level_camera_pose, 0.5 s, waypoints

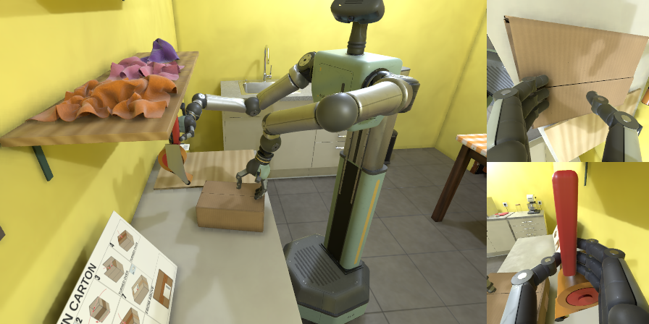R -270 465 1003, -14 14 -98, -99 -5 14, 16, tips 0 -16 144, 23 17 147, 0 17 146, -23 16 147. L 14 651 906, -34 94 5, -93 -35 14, 59, tips 0 39 145, 23 -38 146, 0 -38 147, -23 -38 146. Base. Camera 786, 0 50 87, 100 1 0
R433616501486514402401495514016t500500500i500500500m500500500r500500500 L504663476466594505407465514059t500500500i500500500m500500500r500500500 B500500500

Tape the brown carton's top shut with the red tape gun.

R428632490487514402402510514001t500528485i500481492m500483493r500482492 L504664476465594506408465514061t500501500i500494500m500500501r500499501
